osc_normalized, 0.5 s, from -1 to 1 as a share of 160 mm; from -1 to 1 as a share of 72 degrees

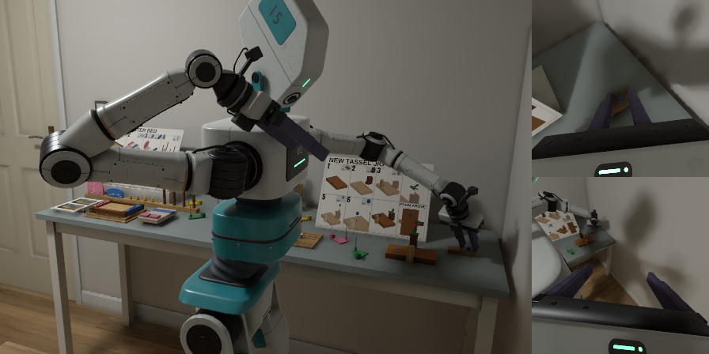R 217 -214 1269, 61 52 -60, 66 -75 3, 128. L 613 535 834, 29 51 -81, 86 -50 -1, 35. Base. Camera 454 -1123 1435, -32 92 -24, 94 33 1

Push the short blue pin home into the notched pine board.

[0.000, 0.000, 0.000, 0.000, 0.000, 0.000, -1.00, 0.003, 0.000, 0.022, 0.000, 0.000, 0.000, 1.00, 0.000, 0.000, 0.000]
